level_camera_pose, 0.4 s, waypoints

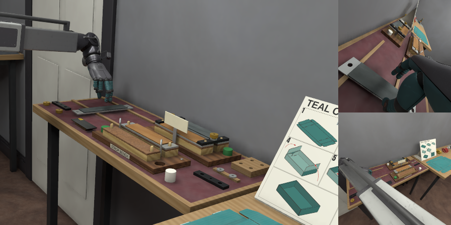R -220 465 1740, 2 100 -3, 60 -4 -80, 56, tips 15 12 122, 24 83 123, 6 83 123, -9 31 78, -18 32 70. Base. Camera 527, 2 28 96, 100 -9 0
R445616685502600497560496420056t500500500i500500500m500500500r500500500l500500500 B500500500

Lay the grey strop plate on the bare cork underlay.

R446627684502600497559497420057r500500499l500500501
